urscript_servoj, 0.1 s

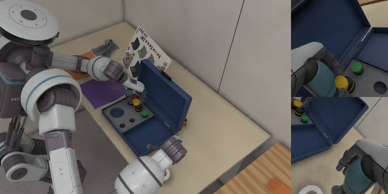R joints -18 53 61 121 90 -76 -27, 413 -595 136, -1 1 -100, 90 43 0, 40, tips 21 28 153, 30 88 154, 6 88 155. L joints 76 13 -66 126 26 -99 50, 525 -183 100, 2 0 -100, -84 54 -2, 36, tips 22 -28 154, 30 -83 155, 5 -85 154. Torso joints 418. Base. Camera -156 -1047 1263, 46 53 -72, 77 -64 2
servoj([-0.3069, 0.9302, 1.0625, 2.1064, 1.5633, -1.3296, -0.4696]) # right
rq_move(169) # right
set_thumb([0.021, 0.028, 0.153]) # right
set_index([0.030, 0.088, 0.154]) # right
set_middle([0.006, 0.088, 0.155]) # right
servoj([1.3297, 0.2309, -1.1487, 2.1923, 0.4456, -1.7278, 0.8644]) # left
rq_move(179) # left
set_thumb([0.022, -0.028, 0.154]) # left
set_index([0.030, -0.083, 0.155]) # left
set_middle([0.005, -0.085, 0.154]) # left
set_torso([0.418])
set_base([0.000, 0.000, 0.0000])

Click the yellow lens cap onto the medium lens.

servoj([-0.3064, 0.9291, 1.0630, 2.1066, 1.5642, -1.3293, -0.4703]) # right
rq_move(170) # right
set_index([0.029, 0.088, 0.154]) # right
servoj([1.3193, 0.2235, -1.1598, 2.1577, 0.4230, -1.6879, 0.8575]) # left
rq_move(210) # left
set_thumb([0.021, -0.036, 0.152]) # left
set_index([0.030, -0.081, 0.154]) # left
set_middle([0.006, -0.080, 0.153]) # left
set_base([0.000, 0.000, 0.0001])
